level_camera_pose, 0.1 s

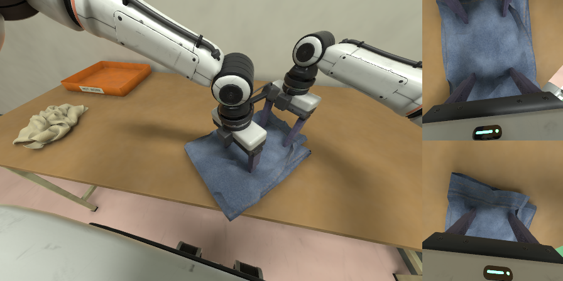R 222 353 352, 0 100 -1, 57 -1 -82, 95. L 85 352 256, 19 97 15, 58 1 -82, 100. Base. Head 15 48. Camera 1184, 0 74 67, 100 0 0
R555588338500600499557499418095 L521588314519597515558501418100 B500500500 E500500

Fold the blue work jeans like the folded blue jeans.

R552589341500600500567500426095 L521588313518597517567501426100 E499500
